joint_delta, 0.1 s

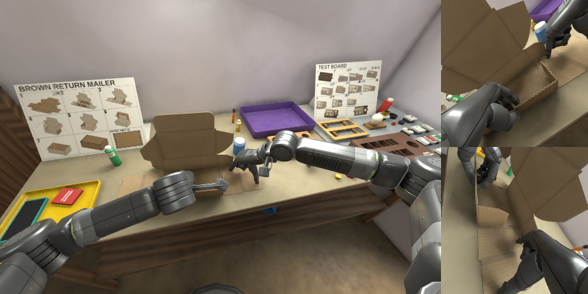R joints 73 60 -83 107 73 -45 4, 481 -208 14, 0 -1 -100, 71 71 -1, 70, tips 15 -12 123, 15 102 125, 6 43 75, -10 40 66, -21 39 60. L joints 60 19 -72 119 25 -104 75, 416 2 45, -1 1 -100, -100 6 1, 0, tips 18 -44 122, 27 -56 124, 4 -58 123, -14 -59 123, -28 -58 109. Torso joints 249. Base. Camera 115 -21 540, 70 -18 -69, -23 -97 2

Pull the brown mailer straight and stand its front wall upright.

R488496496491491512498501t500500500i500503499m500500500r500500500l500500500 L500499501497503502498500t501473485i494515493m500506497r500501500l500499500 B500500500
